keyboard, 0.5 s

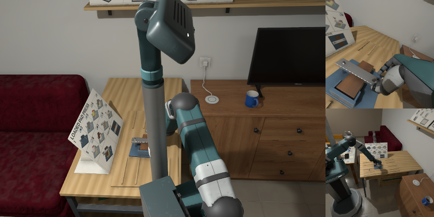R -78 1007 987, -33 94 4, 12 0 99, 19, tips 15 23 124, 15 70 125, 7 43 69. Base. Camera 1099, -3 63 78, 100 4 0

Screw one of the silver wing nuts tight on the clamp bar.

> d1 s6 i2 q6 l5 z9 thumb 0 -6 0 index 0 5 1 middle 0 0 1
